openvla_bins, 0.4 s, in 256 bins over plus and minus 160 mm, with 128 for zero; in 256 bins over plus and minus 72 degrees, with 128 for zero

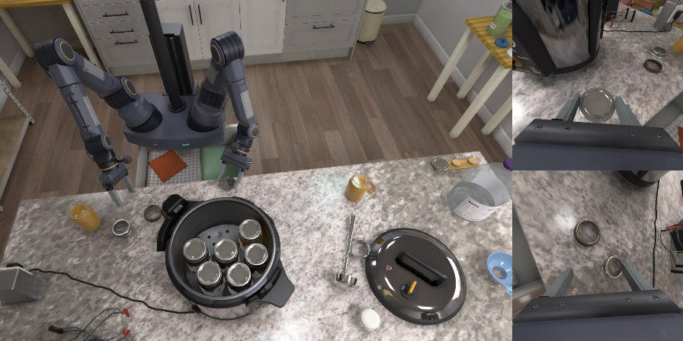R -506 100 1243, 27 87 41, -10 45 -89, 92. L -112 46 1267, -37 92 9, -88 -38 27, 64. Base. Camera 1168, -1 -57 -82

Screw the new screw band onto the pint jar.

142 140 126 118 61 97 213 128 128 128 128 128 128 143 128 128 128
